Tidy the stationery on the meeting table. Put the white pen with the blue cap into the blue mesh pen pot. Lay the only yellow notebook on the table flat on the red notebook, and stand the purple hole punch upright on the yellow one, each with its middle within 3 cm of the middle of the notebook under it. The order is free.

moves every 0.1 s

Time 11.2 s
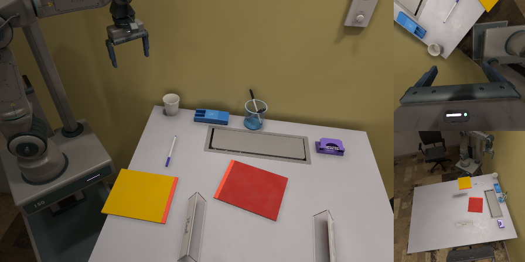C545 R448641475499600500419500442110e374588428

hold
R501502499500497501500
R502505498500493502494
R505509497499489503500
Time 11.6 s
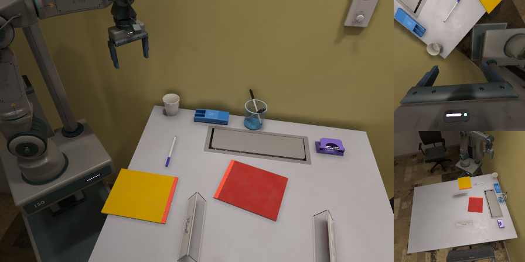C545 R448643475498600500423498437104e375588428

R506512496499485504495
R507514495499483505500
R507515494499482505496
R508515494498481505500
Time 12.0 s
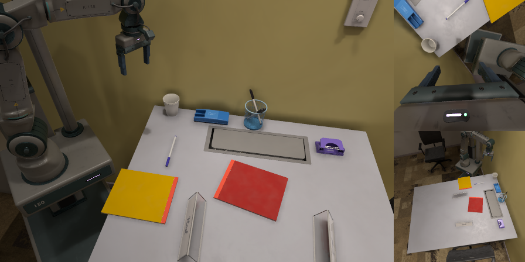C545 R451648473492600497440493420095e380589430

R508516495498480506495
R508516495499480506500
R508515494499481505496
R508514493499481505500
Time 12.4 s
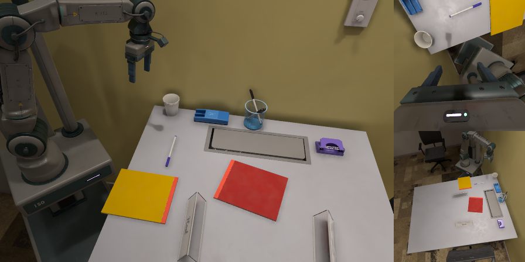C545 R454654470485599492465487407086e386590431

R508515494498481505496
R508516494498481506500
R508515494499481506495
R509515494499481505500
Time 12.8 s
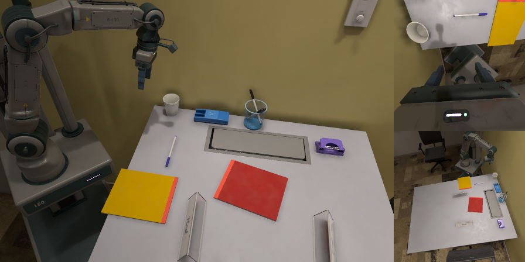C545 R458660468480597486492484402077e393592433

R509515494499481505496
R508515494499481505500
R508515493499481505495
R508515494498481505500
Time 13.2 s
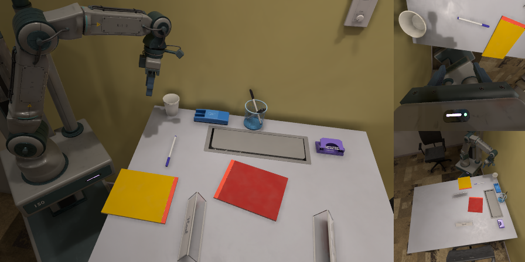C545 R461667466479595479519483403068e399594434

R509515494498480505496
R510515494499480505500
R509515493499481505496
R509515494499481506500
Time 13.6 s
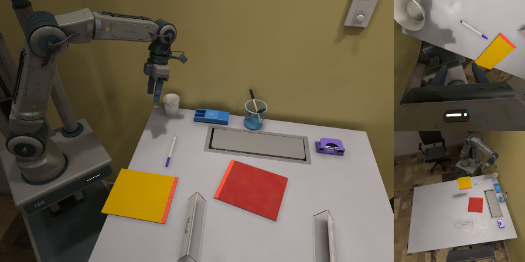C545 R465673463478593471546483413060e405597435

R509515494498481506495
R509514494498481505500
R509514494499481505496
R509515494499481505500
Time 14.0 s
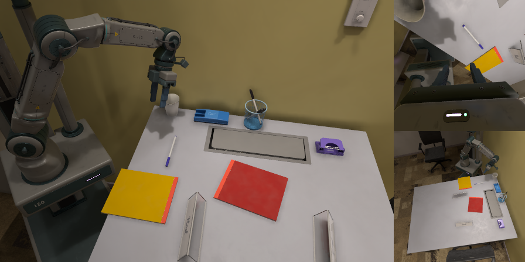C545 R469679461480591464569487428051e410600435

R510515494499481505496
R510515494499481505500
R510515494499481505495
R510515494498480505500
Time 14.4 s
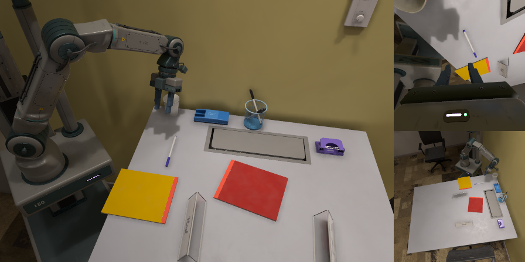C545 R473685458484589457586491449042e414602436

R509515494498480505496
R510516494499481505500
R510518493499482505500
R511525494499484505500
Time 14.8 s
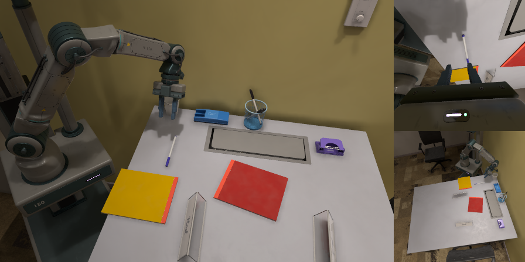C545 R477692456489587452596497474038e418605436

R511535494499487504500
R511542495500492502500
R509544495500497500497
R508538496500499499497
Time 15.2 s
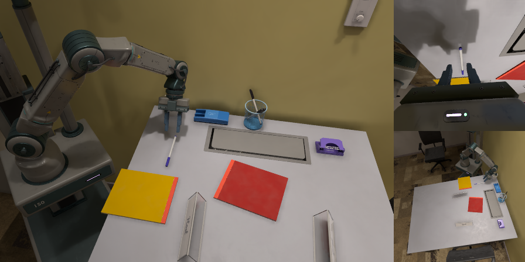C545 R481708454491587451599500483035e425611437

R506531497
R503519498500500500500
hold
hold
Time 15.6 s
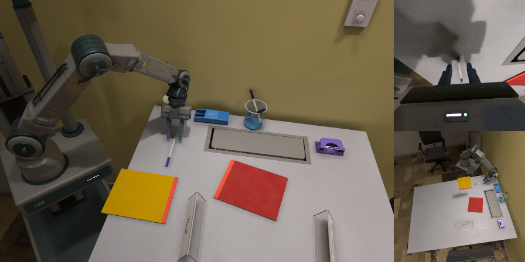C545 R482715453491586450599500483035e430615438

R500499500
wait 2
R499502499e498499503
R499504499
R498506499
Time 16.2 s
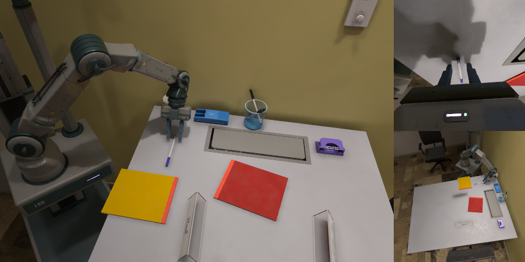C545 R482716453492586451599500483035e429615439

R499506498
R499506499
R500505500
R500500500
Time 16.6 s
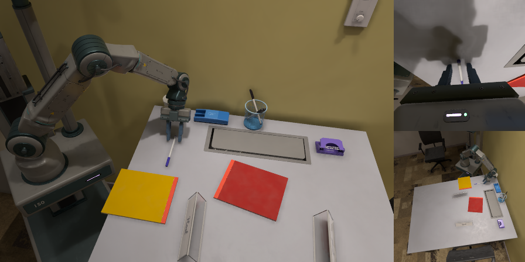C545 R482717453492586450599500483035e430616439

hold
hold
hold
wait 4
R500499500500500500465
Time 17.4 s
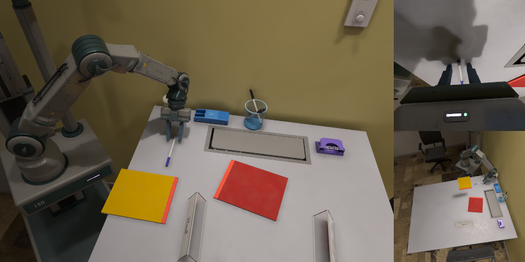C545 R482717453492586450599500483035e430615439

hold
hold
hold
R499498500
R499491500
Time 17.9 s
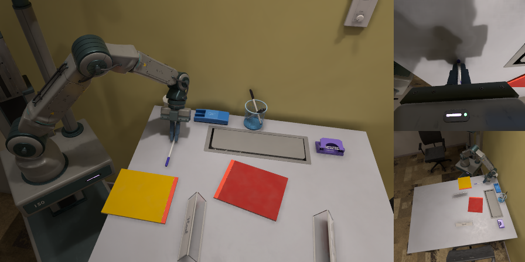C545 R482717453491586450599500483007e430615439

R500483500
R500472500
R500467500
R500475500
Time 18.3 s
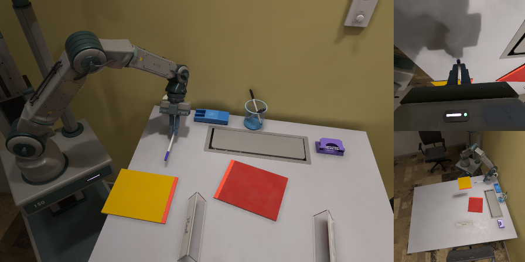C545 R482707453492587451599500483007e426611437

hold
hold
hold
hold
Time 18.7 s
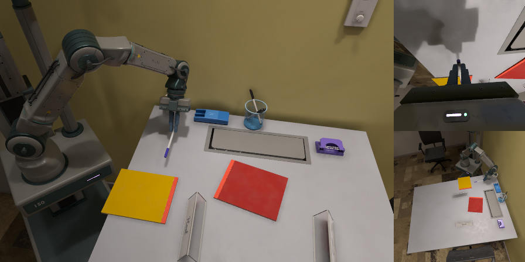C545 R482705453491586450599500483007e425611437

R505494501504501498500
R512487504508502496500
R520478506512504494500
R524475507514505493500
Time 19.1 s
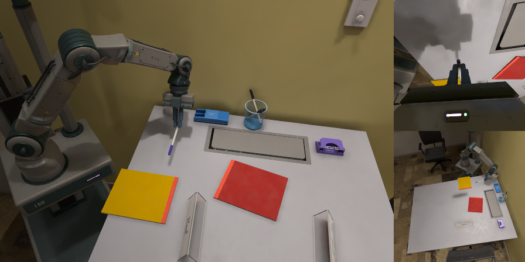C545 R488699455495592461598497479007e424609434

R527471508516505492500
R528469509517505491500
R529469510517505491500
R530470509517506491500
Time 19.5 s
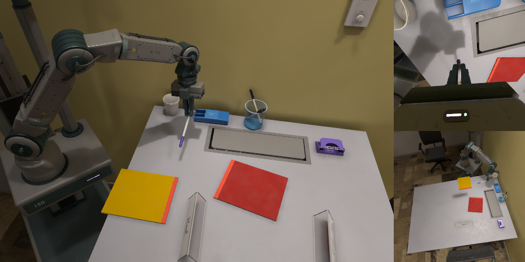C545 R499687459504599483595491471007e422607429

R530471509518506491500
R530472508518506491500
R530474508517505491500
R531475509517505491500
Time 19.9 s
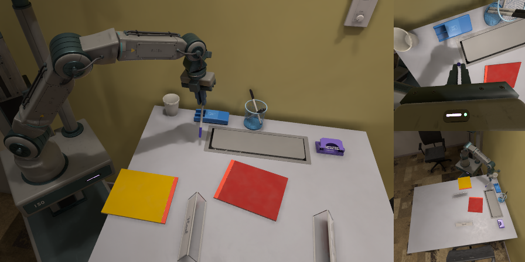C545 R511676462515599506591488461007e422607424

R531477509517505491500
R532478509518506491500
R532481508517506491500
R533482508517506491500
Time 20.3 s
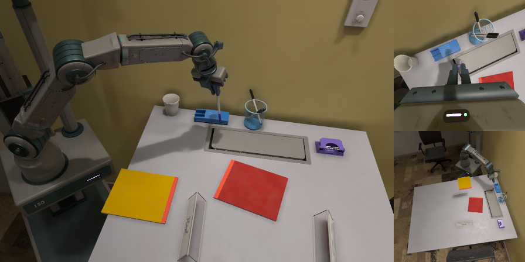C545 R524668466528592527586488451007e425609419

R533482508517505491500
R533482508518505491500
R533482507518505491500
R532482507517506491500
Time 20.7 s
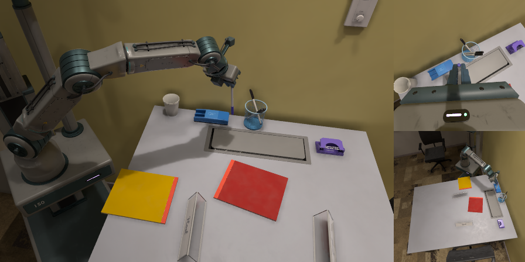C545 R537660469541579546581491442007e429613415

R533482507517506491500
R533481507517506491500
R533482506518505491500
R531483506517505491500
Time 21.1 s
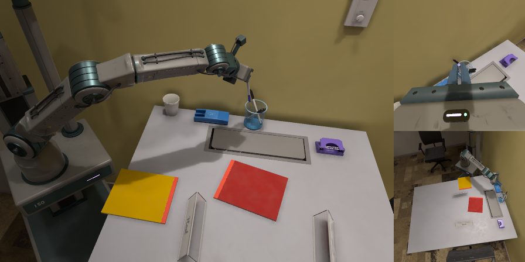C545 R550653472553561559576497435007e434619411

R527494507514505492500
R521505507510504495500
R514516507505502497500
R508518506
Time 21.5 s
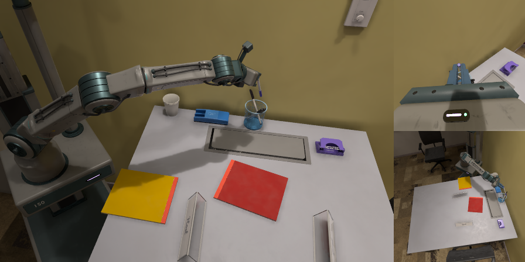C545 R558656475560550563573500431007e439626409

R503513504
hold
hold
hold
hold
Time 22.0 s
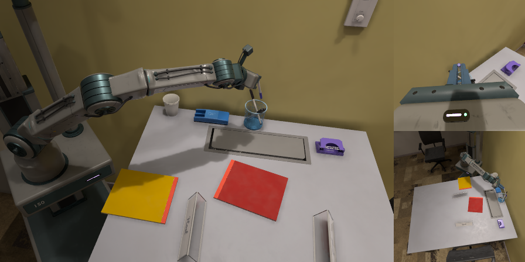C545 R559658476560550563573500431007e441627410

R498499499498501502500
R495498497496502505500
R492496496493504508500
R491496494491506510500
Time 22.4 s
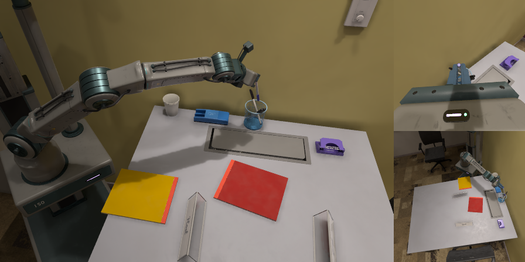C545 R557658474558558557570501428007e439625413

R490496494490507511500
R491499494490507511500
R496510497492505509500
R501522501494502508500
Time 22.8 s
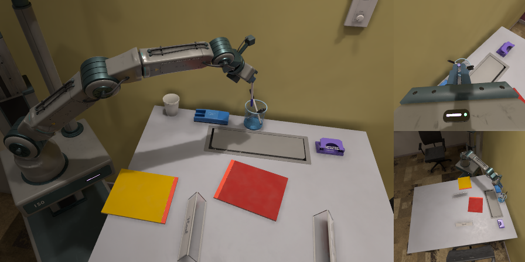C545 R554659472553572545564501423007e438623422

R505530504495500506500
R506530505495500505500
R505530506496500504500
R505530504496500504500
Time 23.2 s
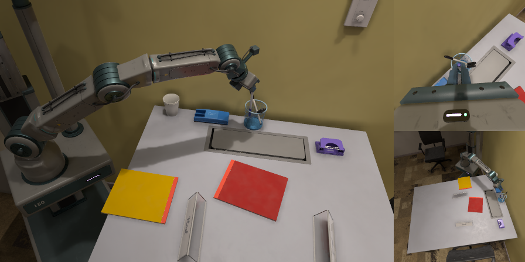C545 R556671475547578540564501423007e444630426

R504526503497500503500
R503520502498500502500
R502516502499500502500
R501514501499500501523
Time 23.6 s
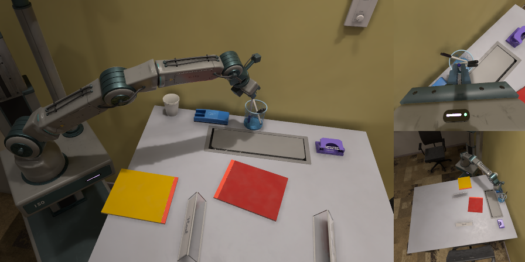C545 R558679476545581538564501423009e447635429

hold
R500503499500500500500
R500499499
hold
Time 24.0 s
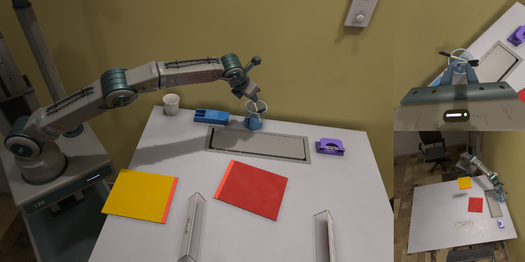C545 R558681475544581538564501423030e447636429

hold
hold
hold
hold
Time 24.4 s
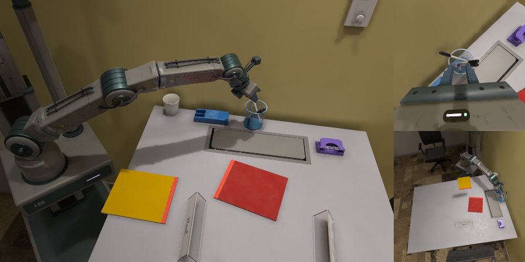C545 R558681475544581538564501423030e447636429

hold
R496489496
R490477492
R482468484500502501500
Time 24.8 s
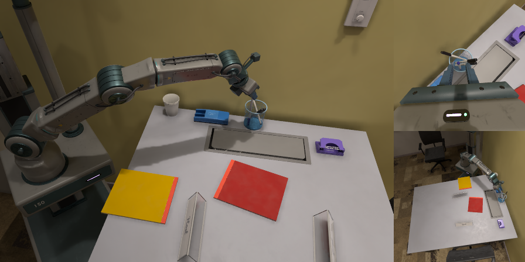C545 R555675473545581538564501423030e445633428

R475472478499503503506
R468487469498507506500
R462503462498510509510
R459515458498512510500
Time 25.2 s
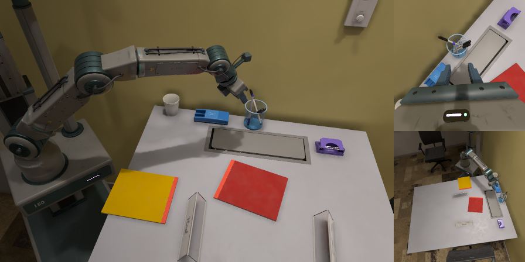C545 R542672460541586531555504416041e435619421

R459519456497512511505
R458520457497512511500
R459520457497512511505
R459519457497512511500
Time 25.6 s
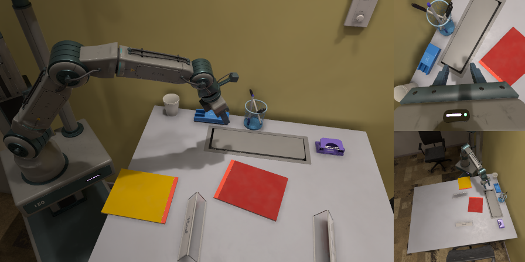C545 R526680443533592521539507408051e423608416

R458519457497512511506
R458519457497512511500
R458519458497512511505
R458519458497512511500
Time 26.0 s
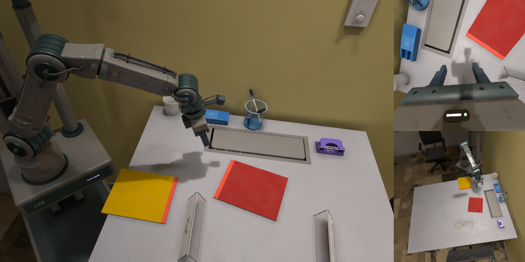C545 R509688426522597513522508403062e414602413

R458519458497512511505
R458519457497513511500
R458519457497513511505
R458519458497512511500
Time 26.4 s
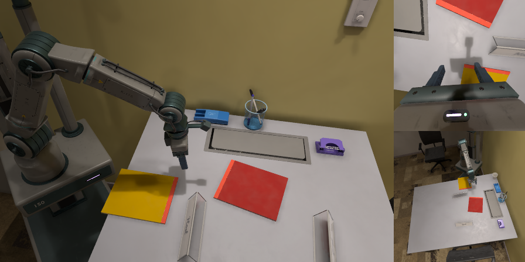C545 R492695409509599506503506400072e408599410

R458518458497512511505
R458519458497512511500
R459520460498512511500
R466524467498510509500
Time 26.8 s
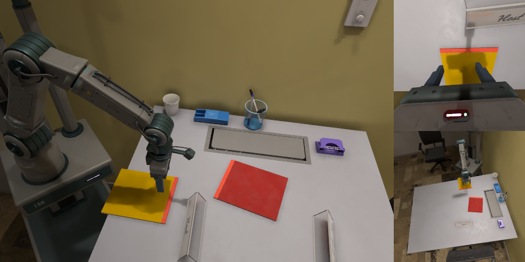C545 R476703392496600503486502401077e406598407

R476528476498507506500
R488529488
R495526496500501502503
R499521500500500501500
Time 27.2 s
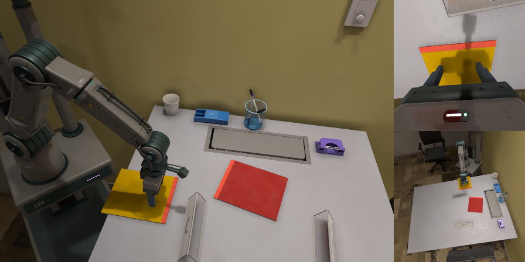C545 R471714388491600502481500402080e409601404

R500515500
R500507500
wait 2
R500500500
hold
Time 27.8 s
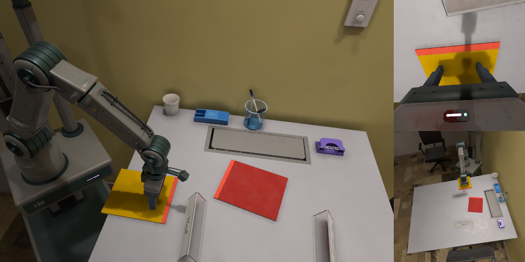C545 R471717388491600502481500402080e411602403

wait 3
R500501500
R497502501
R491503502
R483503503
R476503504
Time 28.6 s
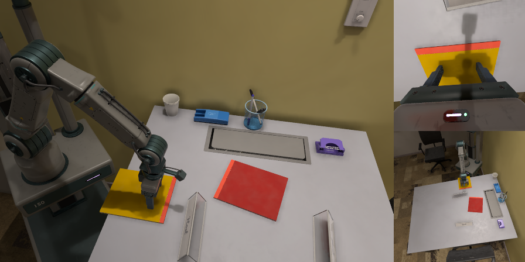C545 R469717388492600502481500402080e409601404

R476502504500499501500
R479502504500498501500
R486502503
R492502502
